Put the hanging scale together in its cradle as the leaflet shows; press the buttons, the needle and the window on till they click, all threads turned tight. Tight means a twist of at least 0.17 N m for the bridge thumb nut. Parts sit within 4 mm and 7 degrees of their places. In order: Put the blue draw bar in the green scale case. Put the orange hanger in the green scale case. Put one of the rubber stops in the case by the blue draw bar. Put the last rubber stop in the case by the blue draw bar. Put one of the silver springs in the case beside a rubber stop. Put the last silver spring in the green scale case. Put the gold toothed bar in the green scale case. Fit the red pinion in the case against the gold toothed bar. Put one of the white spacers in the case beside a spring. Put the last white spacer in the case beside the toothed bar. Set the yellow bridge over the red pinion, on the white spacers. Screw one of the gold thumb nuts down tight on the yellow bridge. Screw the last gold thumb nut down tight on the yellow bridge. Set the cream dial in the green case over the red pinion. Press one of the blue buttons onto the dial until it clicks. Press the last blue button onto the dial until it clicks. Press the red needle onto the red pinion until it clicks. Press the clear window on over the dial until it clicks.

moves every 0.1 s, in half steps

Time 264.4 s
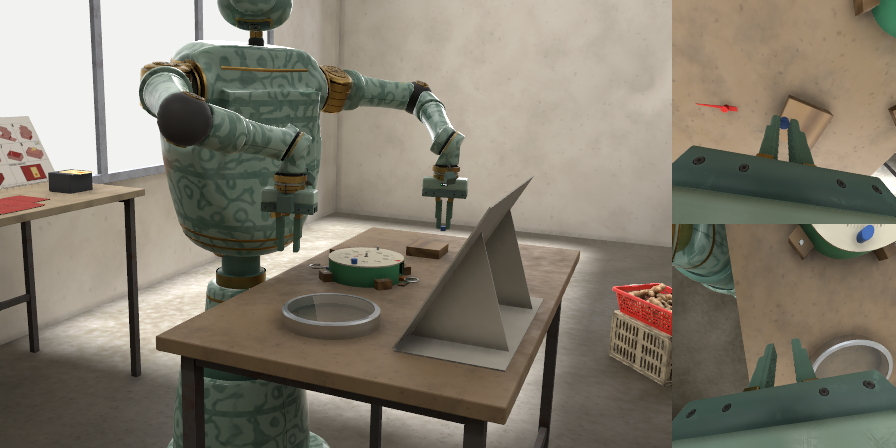C512 R477587610499600500599501483023e435516552 L567592692501600500405501530013e556511759

L398500426498562501500e535528442
L399500425501562502500e542530426
L400500427500562500500e540536411
L405502431500558500500
L416502441500552500500
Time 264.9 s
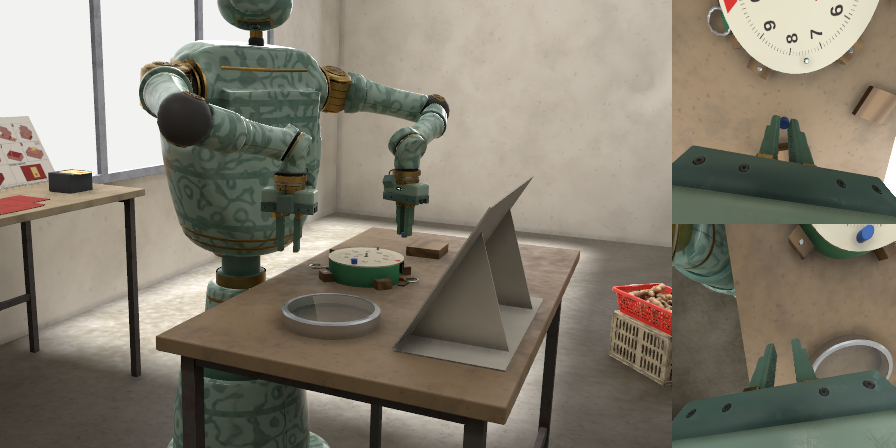C512 R477587610499600500599501483023e435516552 L540592672501600499436501577013e565520739

L429502447500544500500
L442504458499534503500
L454504467499526503500
L469506479500518500500
L481506488500512500500
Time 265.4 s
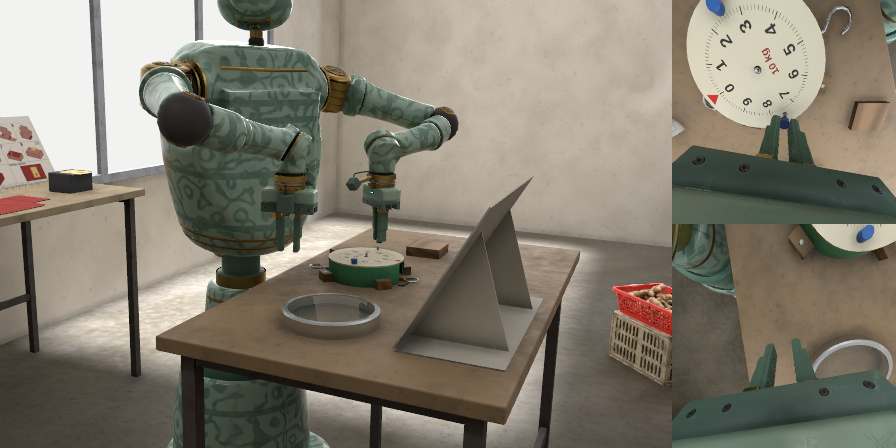C512 R477587610499600500599501483023e435516552 L526593662500600499462501592013e568527720

L492504495
hold
hold
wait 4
L499500503
L503502505
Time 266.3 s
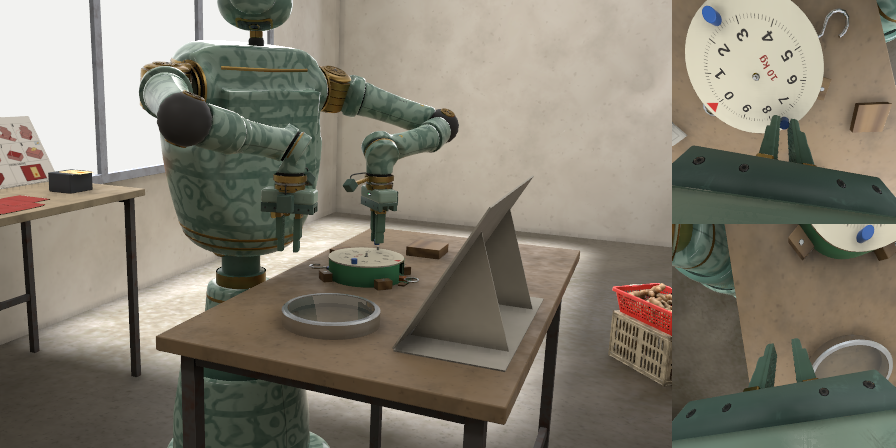C512 R477587610499600500599501483023e435516552 L525594661500600499464501593013e568528719

L503506505
L502508503
L501510502
L500510500
L498510501
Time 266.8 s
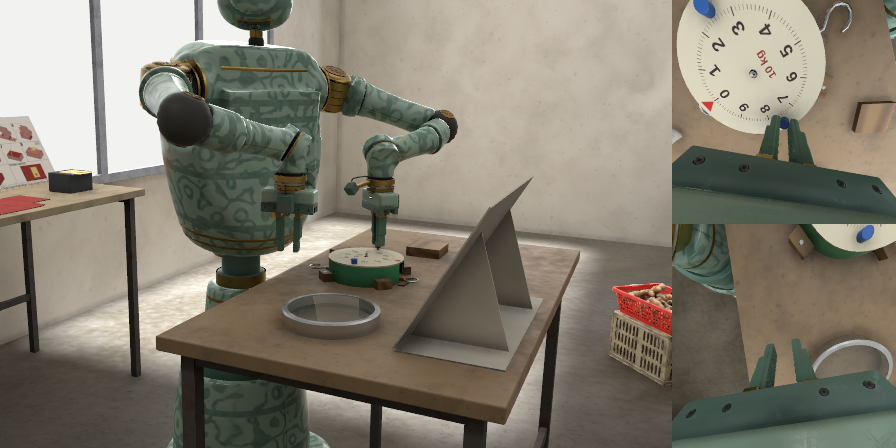C512 R477587610500600500599501483023e435516552 L526596662500600499464501593013e567529720

L497510499
L497510499
L497510499
L497516499
L497520499
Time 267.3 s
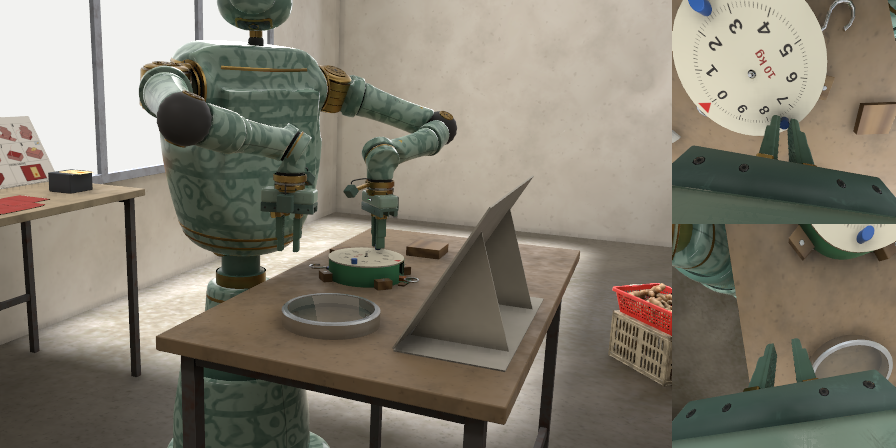C512 R477587610500600500599500483023e435516552 L526597662501600499464501593013e567529720

L500500500500500500500
hold
L499498498
hold
hold
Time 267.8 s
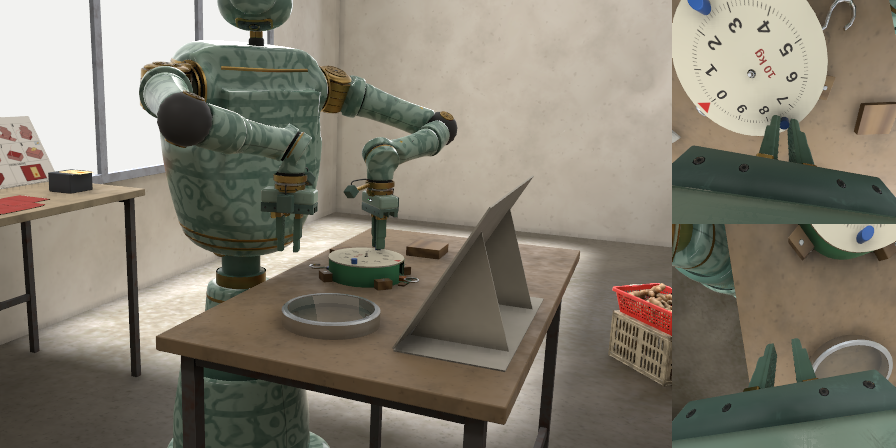C512 R477587610499600500599501483023e435516552 L526598662501600499464501593013e567530720

hold
L497498499500500500513
hold
hold
hold
L501496502498502501500
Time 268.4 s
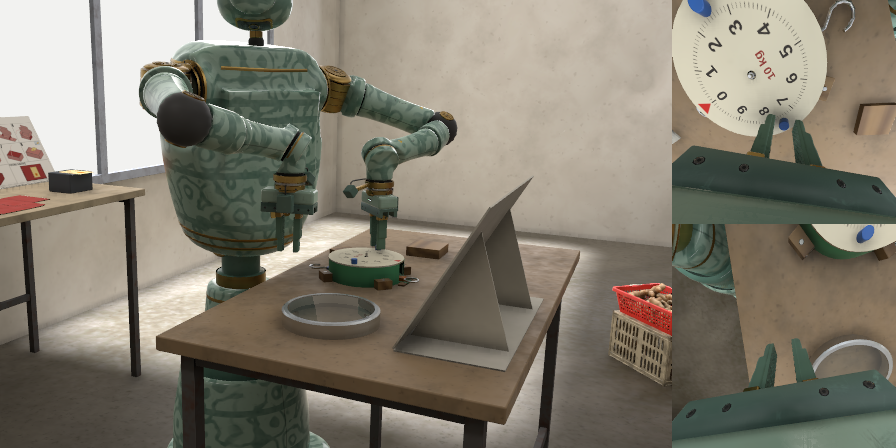C512 R477587610500600500599501483023e435516552 L525598662501600499464501593026e567530720

L507488503
L514480508500504500500
L536480518500508500500
L559484528501512502500
L581492538501516502500
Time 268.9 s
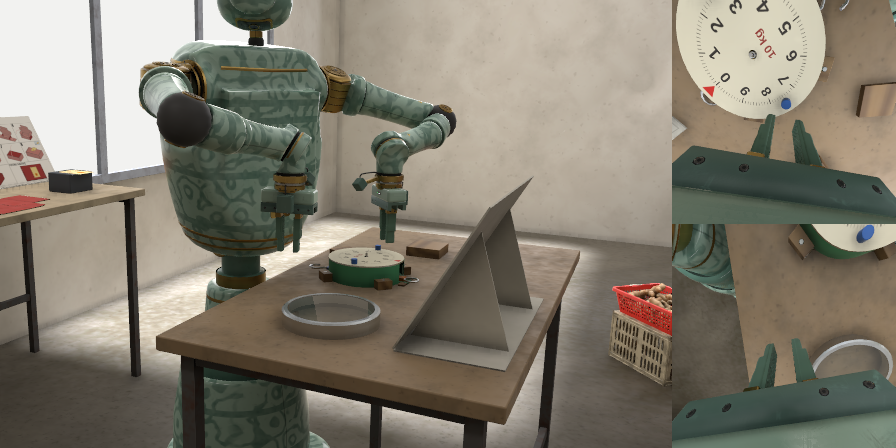C512 R477587610500600500599500483023e435516552 L533594665500600499470501595026e567525729

L597498545500520500500
L606500549500524500500
L607500550500524500500
L609500549500524500500
L609500549500524500500
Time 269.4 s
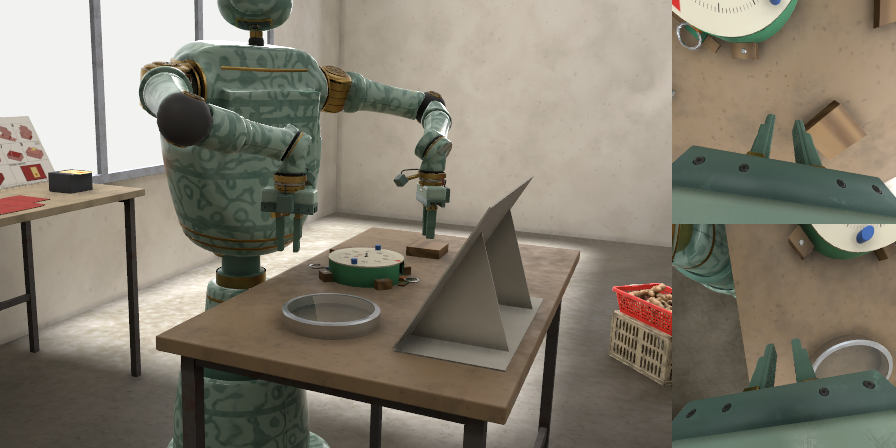C512 R477587610500600500599500483023e435516552 L561594678499600499489501599026e562517748

L607500550500524500500
L606500549500524500500
L602502546499524498500
L596506543499522498500
L581518538501518497500
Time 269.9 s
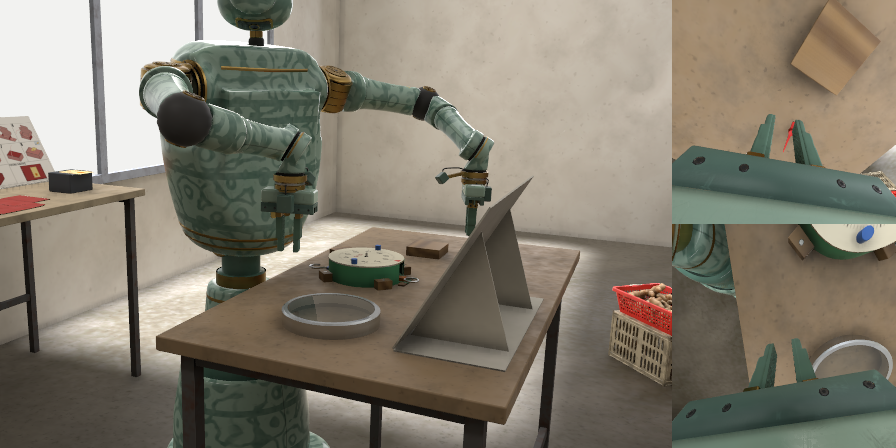C512 R477587610500600500599500483023e435516552 L588594690499600499510501599026e560514753

L564530529502514499500
L538540517502510499500
L520542509
L507534503499502498500
L500522500
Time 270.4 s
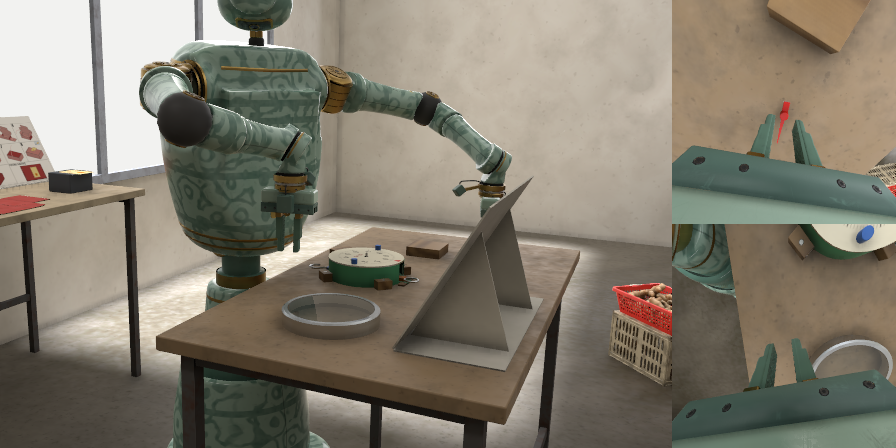C512 R477587610500600500599501483023e435516552 L599604695499600500517500598026e561518749

L499510498
hold
hold
hold
hold
L498512501
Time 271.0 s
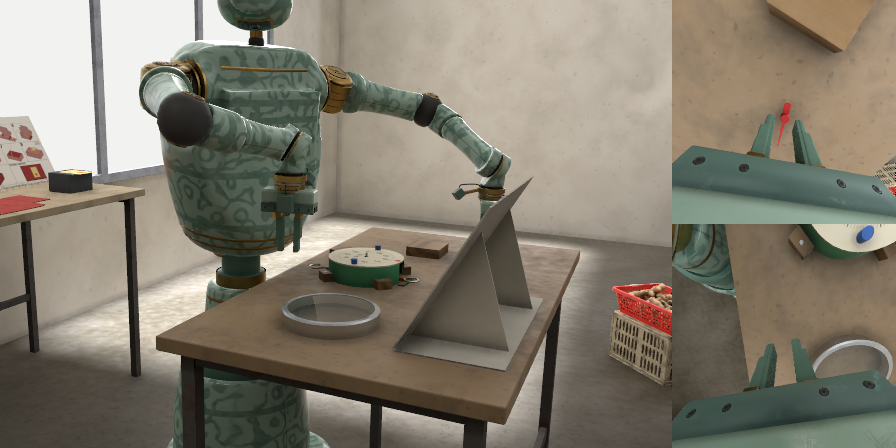C512 R477587610500600500599501483023e435516552 L599605695499600500518500598026e561518749

L499526503
L501528502e506504487
L500518500e506502490
L499508498
hold
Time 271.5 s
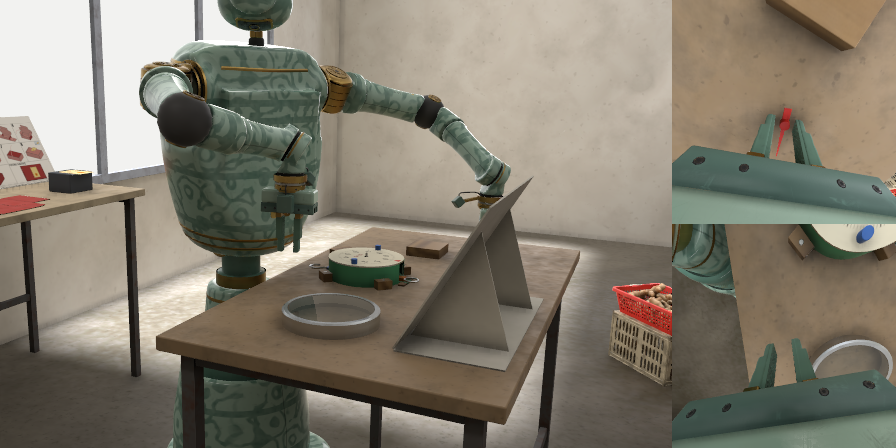C512 R477587610499600500599501483023e435516552 L598611695499600500518500598026e562520747

hold
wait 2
L500498500502500499474
hold
L500500500500500500500
L498500501
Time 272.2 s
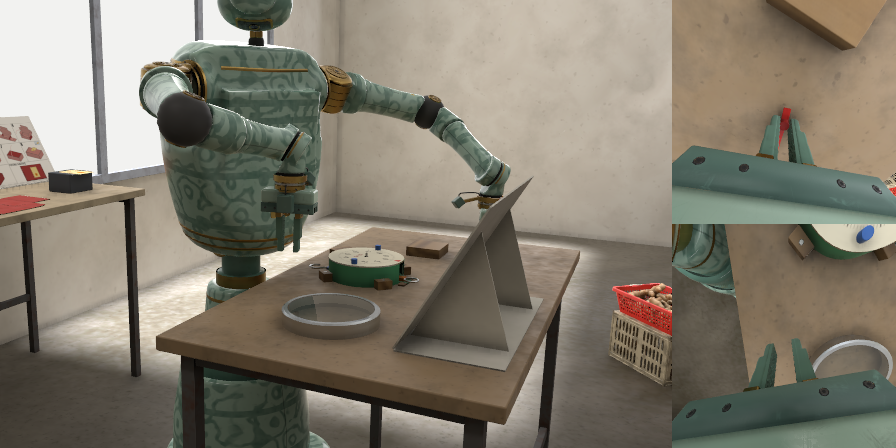C512 R477587610500600500599501483023e435516552 L599611695500600500518500598013e562520747

L498492501
L498478501
L493456497
L485436490
L466430478500502500500
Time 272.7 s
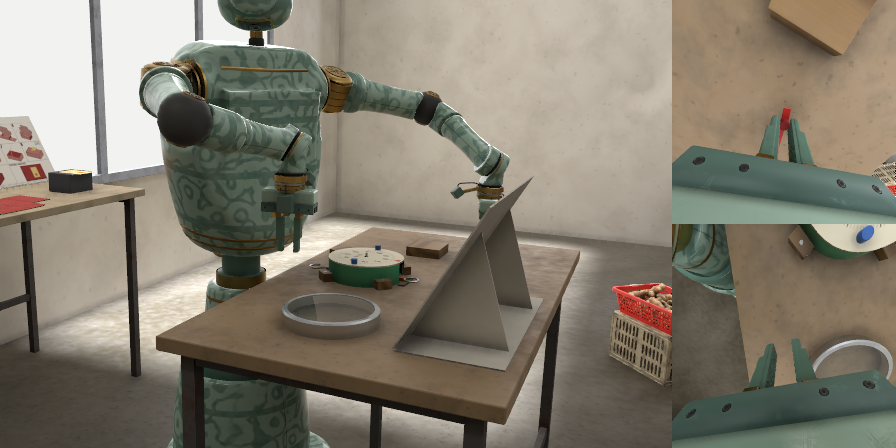C512 R477587610499600500599501483023e435516552 L598604694500600500518500598013e561517750

L439438464500506500500
L416456450501508502500
L401478440501510502500
L396494434499510503500
L393500433499510503500
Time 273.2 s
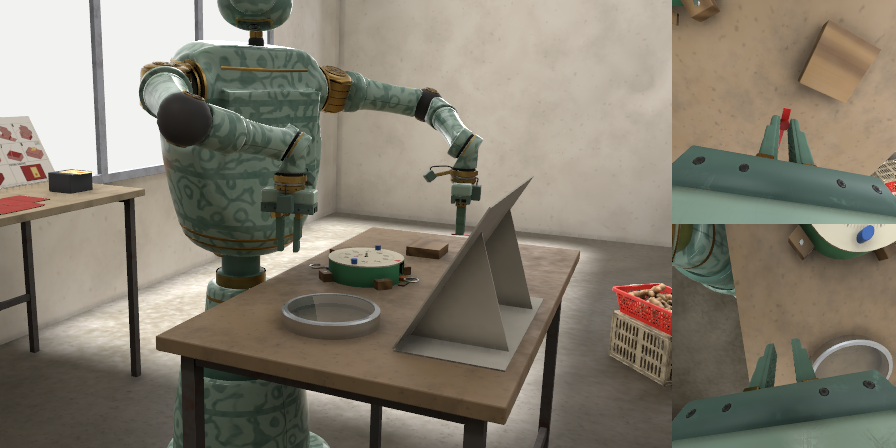C512 R477587610499600500599501483023e435516552 L576592681500600500524500597013e562515749

L391500435500510500500
L391500435500510500500e523518442
L394500435498510501500
L396498434498510501500
L397500436500510500500
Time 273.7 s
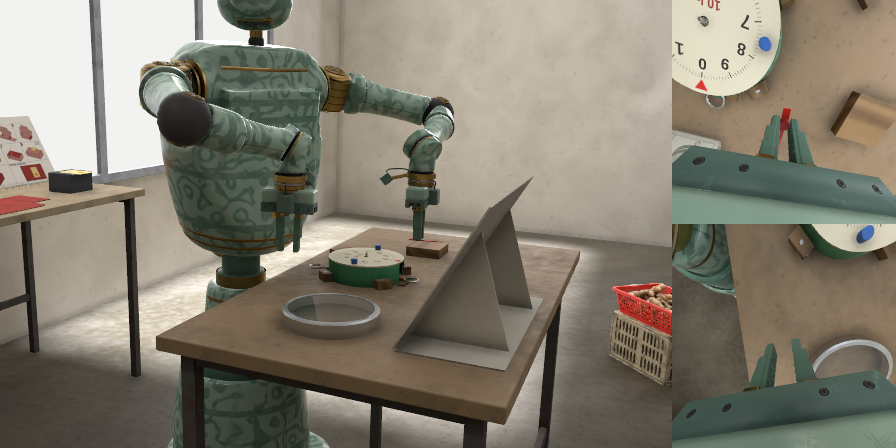C512 R477587610499600500599501483023e435516552 L547592663500600499533501594013e567522732

L398500438500510500500
L407500441500508500500
L419498450498508501500
L432500459498506501500
L447502469498504501500
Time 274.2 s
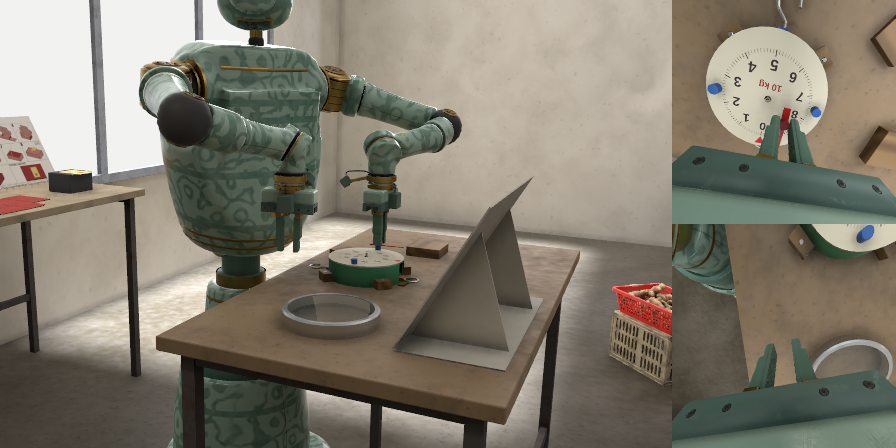C512 R477587610499600500599501483023e435516552 L524592649500600499540501592013e568528707

L462504476500504500500
L475506485
L487506494
hold
L500500500
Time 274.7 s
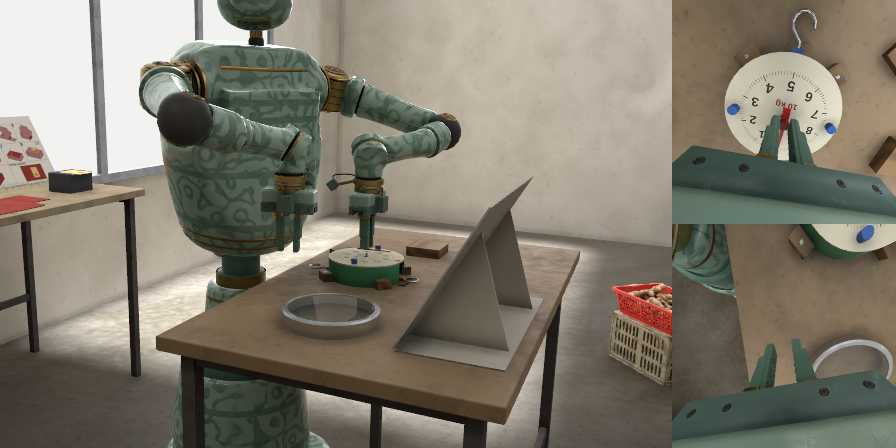C512 R477587610500600500599501483023e435516552 L518594645500600499542501591013e566530700

hold
hold
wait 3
L500500500499500503500
L500502500500500504500
L500504500500502504500
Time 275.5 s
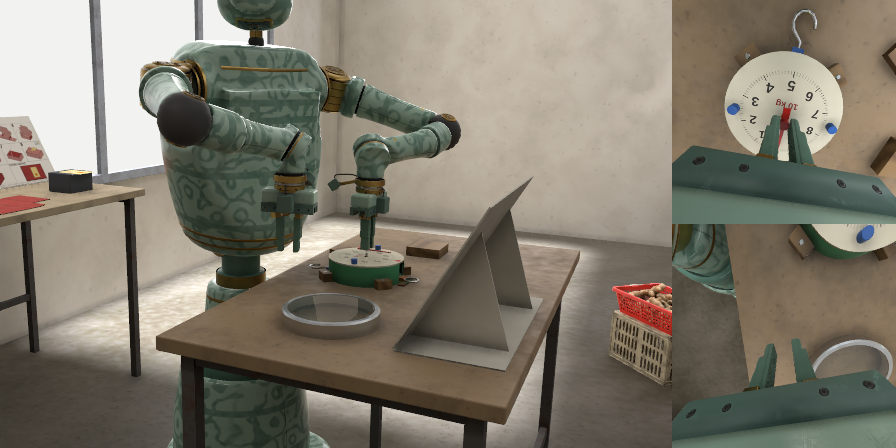C512 R477587610499600500599501483023e435516552 L518594645498600499542502591013e566530700

L498508501
L498510501
L498510501
L500508500
L500508500
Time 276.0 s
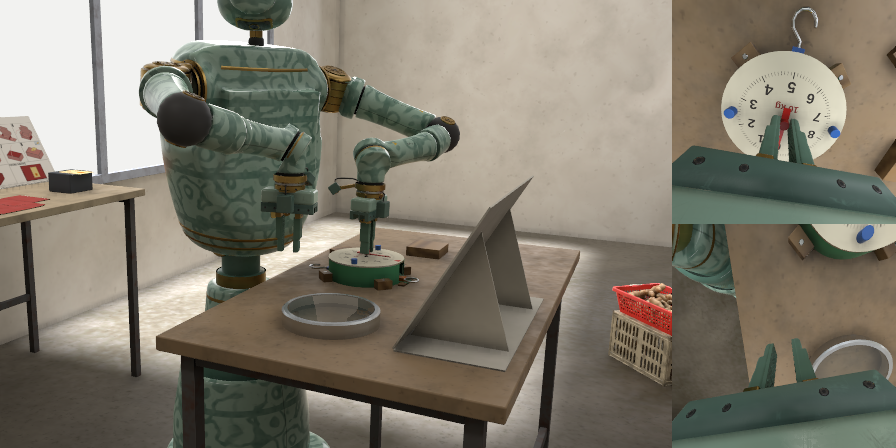C512 R477587610500600500599501483023e435516552 L518597645497600499542502591013e566532701

L500510500
L500510500
L498512501
L498514501
L500520500
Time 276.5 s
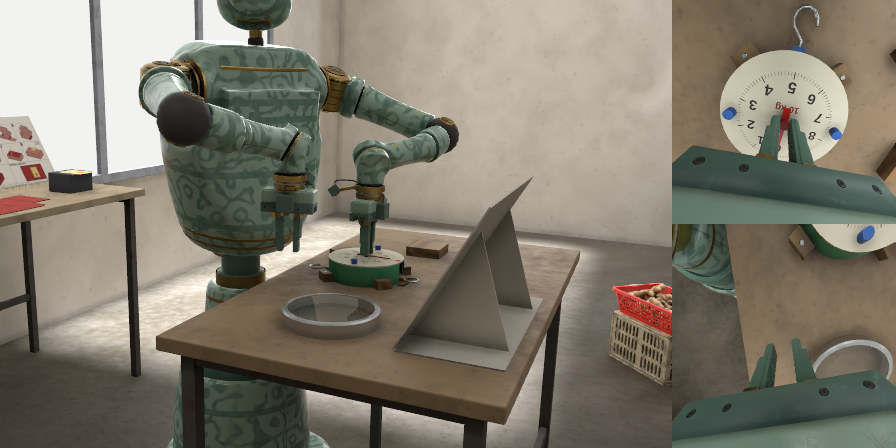C512 R476587610500600500599500483023e435516552 L518598645498600499542502591013e566533701

L500524500
L500500500
hold
L500498500
hold
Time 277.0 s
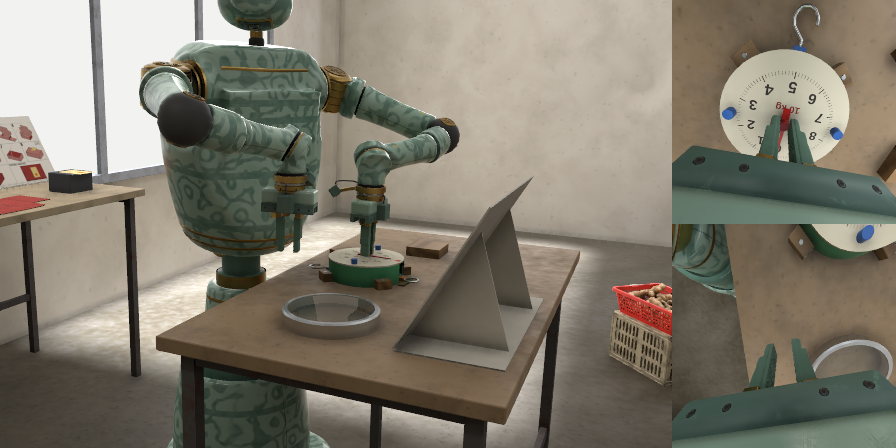C512 R477587610499600500599501483023e435516552 L518598645497600499542502591013e566533701

hold
hold
R500500500500500500511 L498498501500500500521
hold
hold
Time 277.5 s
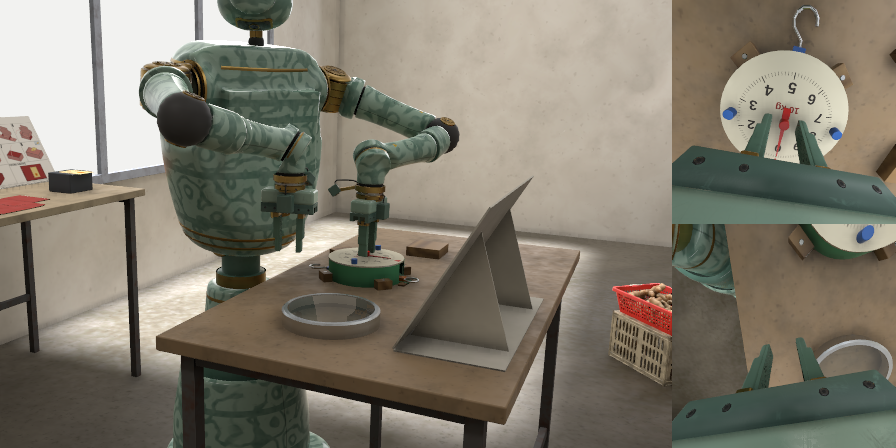C512 R477587610500600500599500483034e435516552 L518598645497600499542502591034e566533701

hold
R500500496 L500496500
R503502482500502500500 L499482498500502500500
R506502464500504500500 L499466487500512500500
R510504438500506500500 L496460458500534500500
R516508414500510500500 L491464431500556500500
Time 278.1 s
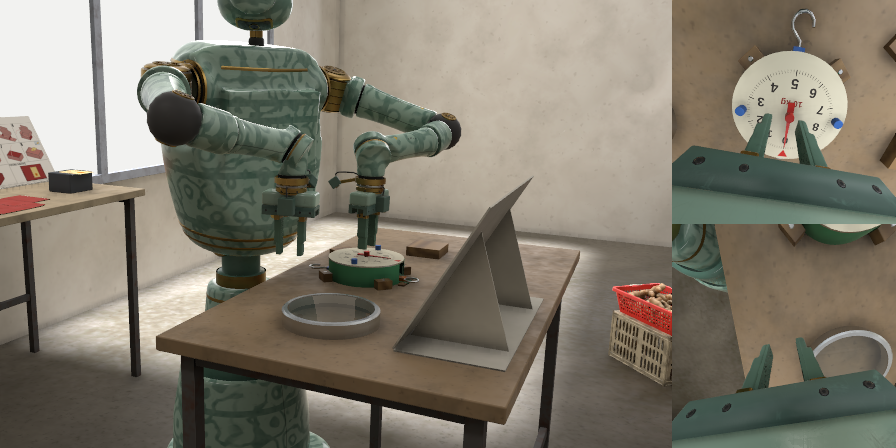C512 R478588602499600500598501481034e430516550 L518592641497600499552502585034e566529697

R520510393500512500500 L488476405500576500500
R522510380500514500500 L488488391499588498500
R523510375500514500500 L488496386499592498500
R524512376499514498500 L487498384499594498500
R524512376499514498500 L486502387497594499500
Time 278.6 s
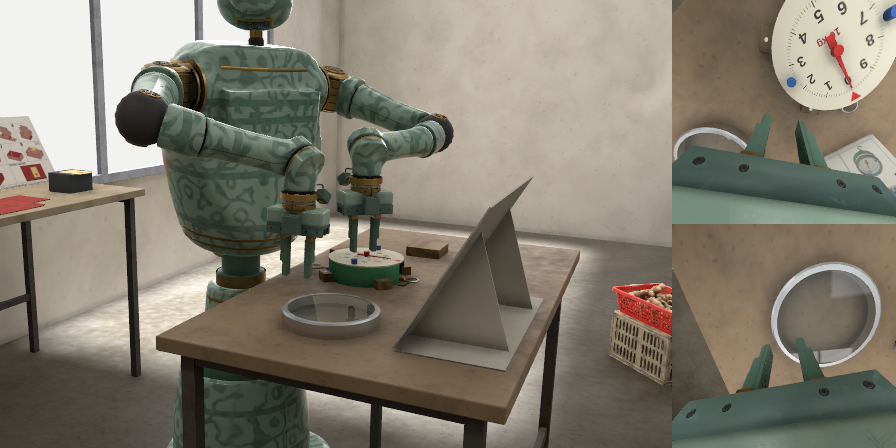C512 R484591571499600501595501469034e418516548 L514588613499600501597501524034e556529673

R521512383499512498500 L487508392497588499500
R520514397499510498500 L490522406497576499500
R517522415497510499500 L493538425497560499500
R514530441497508499500 L496550454497538499500
R508534463 L498548478496520500500
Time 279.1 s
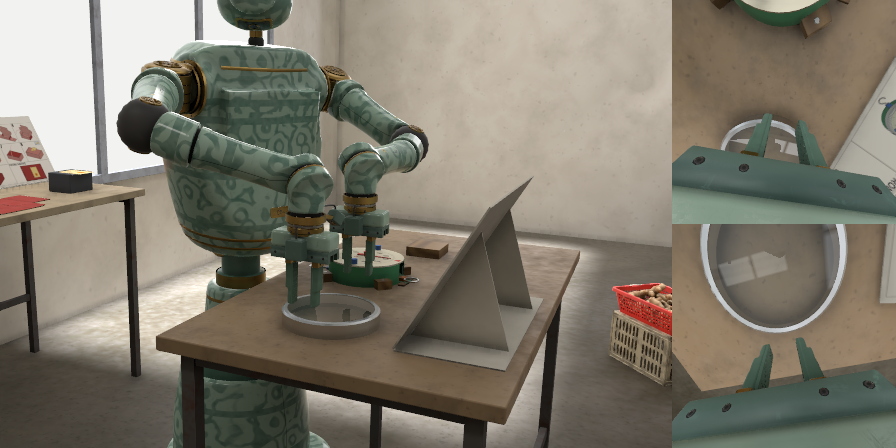C512 R489596546500600500592501460034e420519549 L511594592499600502594501465034e540536657

R504530484 L500538493
R502520496 L500524500497502499500
L501512502499500498500
R501502502500500500500
hold
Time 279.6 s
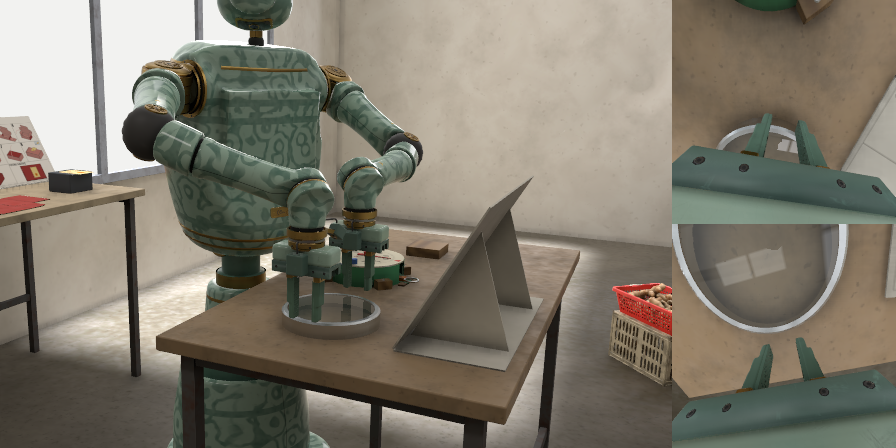C512 R490601543500600500591500459034e421522549 L511601590500600500591500459034e538539658

hold
hold
R499512503 L493510504
R498524501 L488522507
R498534501 L490532506
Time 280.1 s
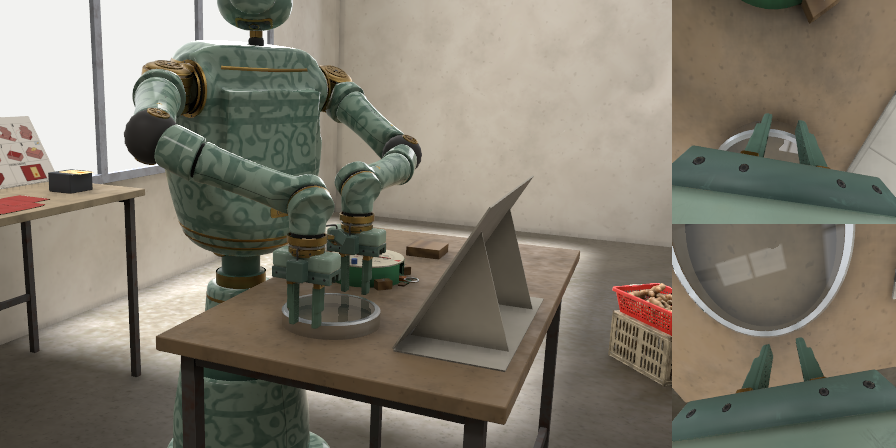C512 R490604543500600500591500460034e422523550 L510604591500600500591500460034e538541658

R498532501 L495534503
R501524506 L496524498
R503512510 L496510493
R504502511 L494502490
R504500511 L494500490
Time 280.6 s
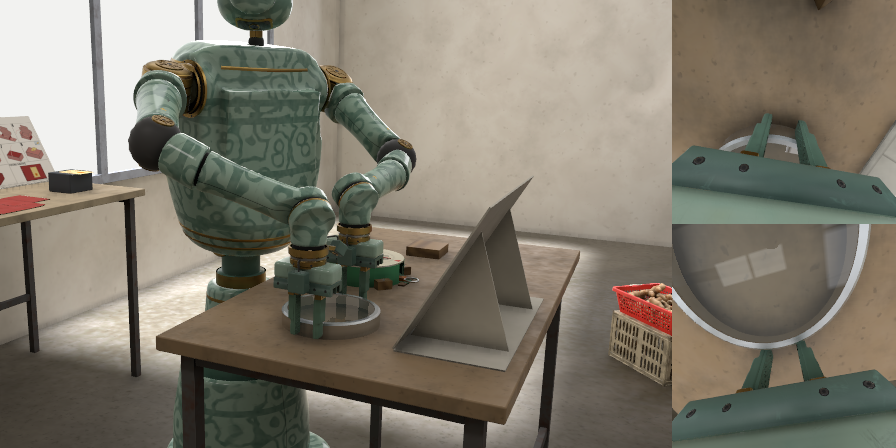C512 R490609545500600500591500459034e423526551 L509609590500600500591500460034e534543657

R504498511 L494498490
R506500515 L493498488
hold
R507500516
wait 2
R507490516 L494488490
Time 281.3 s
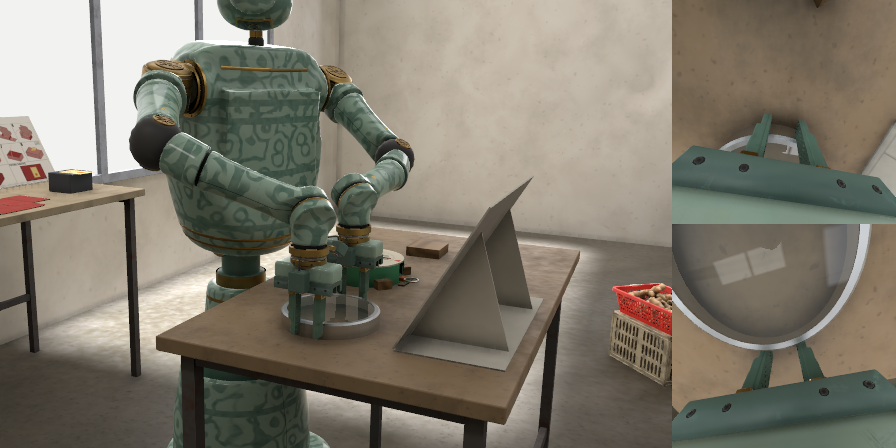C512 R490609545499600499591500459034e423526551 L509609589500600501591500459034e533543656

R506478518 L494476490
R507462519 L493460492
R508452525 L493450497
R512444535 L497442507
R516442546 L500438519
